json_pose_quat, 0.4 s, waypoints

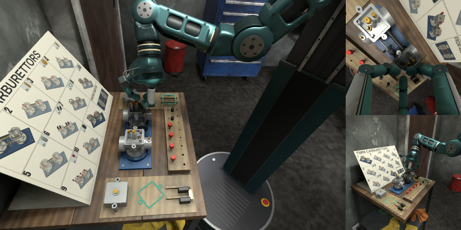R 399 -325 120, 13 -13 -98, -33 -94 8, 14, tips 0 -15 137, 13 8 136, -13 8 136. Base. Camera 657 40 520, -52 -46 -72, -72 69 8
{"arm": {"position": [0.399, -0.325, 0.120], "rotation": [0.053, 0.982, -0.165, 0.076], "gripper": 0.014, "thumb": [0.000, -0.015, 0.137], "index": [0.013, 0.008, 0.136], "middle": [-0.013, 0.008, 0.136]}, "base": [0.000, 0.000, 0.000]}

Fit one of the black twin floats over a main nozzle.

{"arm": {"position": [0.371, -0.345, 0.117], "rotation": [0.027, 0.962, -0.270, 0.039], "gripper": 0.053, "thumb": [0.000, -0.036, 0.141], "index": [0.030, 0.017, 0.140], "middle": [-0.030, 0.017, 0.140]}}
